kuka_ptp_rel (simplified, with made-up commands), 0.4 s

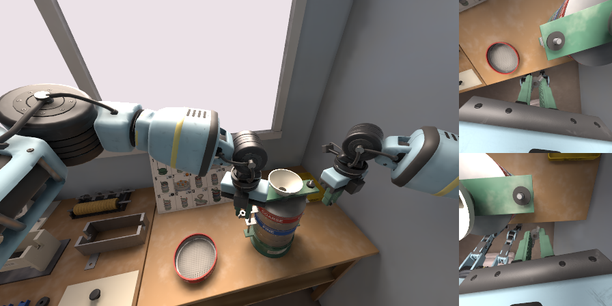R joints 99 59 -89 109 -90 91 -152, 429 -304 296, 1 0 -100, 38 -93 1, 16. L joints 116 6 -108 97 -74 73 67, 382 -36 298, 1 0 -100, -31 -95 0, 16. Torso joints 514. Base. Camera 105 0 696, 82 1 -57, 1 -100 0

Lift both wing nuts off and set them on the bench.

R: PTP_REL {A1 -9.43, A2 3.54, A3 -3.63, A4 3.50, A5 -8.71, A6 -9.38, A7 0.81}
R: GRIP(0.0)
L: PTP_REL {A1 -5.45, A2 1.33, A3 -7.04, A4 9.52, A5 -10.66, A6 -8.06, A7 9.62}
L: GRIP(0.0)
